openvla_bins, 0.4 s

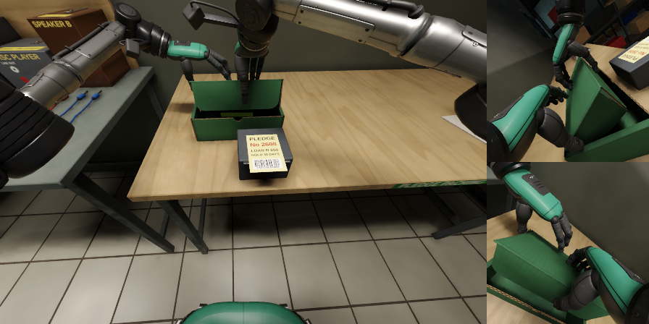R 0 -201 445, -2 60 80, -6 -80 60, 74, tips 15 0 124, 21 89 125, 4 90 125, -13 85 122, -27 87 109. L -94 -232 489, 38 54 75, -91 34 22, 91, tips 14 6 124, 21 -100 125, 4 -99 126, -13 -101 121, -27 -100 105. Base. Head 0 30. Camera 336, 0 -65 -76

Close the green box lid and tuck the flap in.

128 136 130 143 128 129 156 128 126 128 128 130 129 128 129 128 128 128 127 128 128 128 128 128 128 128 128 128 254 129 128 128 128 128 128 128 128 128 128 128 128 128 128 128 128 128 128 128 128
